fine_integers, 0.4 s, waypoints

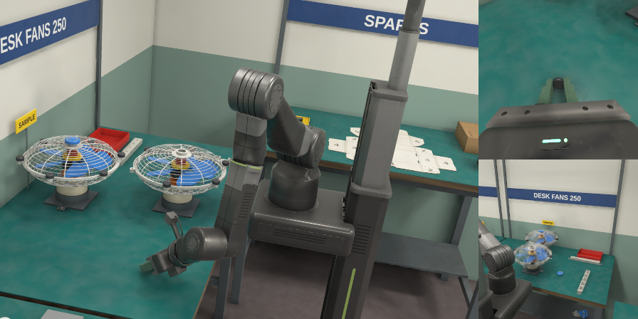R 386 367 19, 66 -38 -64, -50 -86 0, 21. Base. Camera 60 1593 865, 10 -92 -39, -98 -16 12
38647,36723,1873,25734,-6921,11962,2095,0,0,0

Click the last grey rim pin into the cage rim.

37462,35391,8355,26440,-5559,10574,0,2,13,0
